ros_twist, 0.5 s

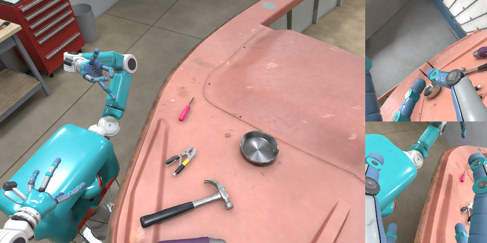R 170 -66 1479, -25 90 -35, 97 22 -13, 126, tips 0 -73 123, 72 0 123, 0 72 123, -72 0 123. L 140 272 1599, 96 -21 18, -23 -97 7, 6, tips 0 9 124, 96 0 109, 0 -10 123, -91 0 113. Camera 641 -200 2170, -26 56 -79, 91 42 0

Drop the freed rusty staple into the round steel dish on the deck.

right_twist: {linear: {x: 0.000, y: 0.000, z: 0.039}, angular: {x: 0.00, y: 0.00, z: 0.00}}
right_gripper: {position: 0.126}
right_thumb: {thumb_x: 0.000, thumb_y: 0.000, thumb_z: 0.000}
right_index: {index_x: 0.000, index_y: 0.000, index_z: 0.000}
right_middle: {middle_x: 0.000, middle_y: 0.000, middle_z: 0.000}
right_ring: {ring_x: 0.000, ring_y: 0.000, ring_z: 0.000}
left_twist: {linear: {x: 0.002, y: 0.000, z: 0.039}, angular: {x: 0.00, y: 0.00, z: 0.00}}
left_gripper: {position: 0.007}
left_thumb: {thumb_x: 0.000, thumb_y: 0.002, thumb_z: -0.002}
left_index: {index_x: 0.000, index_y: 0.000, index_z: 0.000}
left_middle: {middle_x: 0.000, middle_y: 0.000, middle_z: 0.000}
left_ring: {ring_x: 0.000, ring_y: 0.000, ring_z: 0.000}
